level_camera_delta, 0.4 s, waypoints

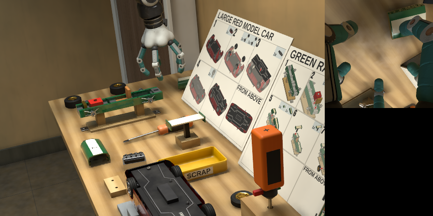R -52 543 1667, 11 99 10, 35 6 -94, 103, tips 0 -60 147, 56 -19 147, 35 48 147, -35 48 147, -56 -18 147. Base. Camera 628, -4 38 92, 99 11 0

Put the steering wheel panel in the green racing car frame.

R498504513493432511513t500494500i506499500m504505500r496505500l494498500 B500500500
